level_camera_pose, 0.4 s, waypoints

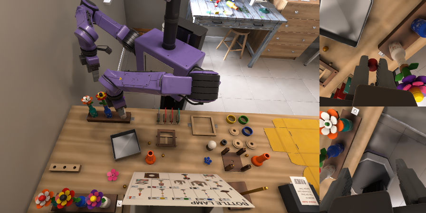R -315 581 605, -13 99 -10, -57 1 82, 70. L -158 640 419, 1 100 0, -50 0 86, 16. Base. Camera 833, 4 81 58, 100 -5 0
R421645401487599490443501582070 L461660355501600500450500586016 B500500500

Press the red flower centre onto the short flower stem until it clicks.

R421645401487599491443500582070 L448648351500600499440501580000
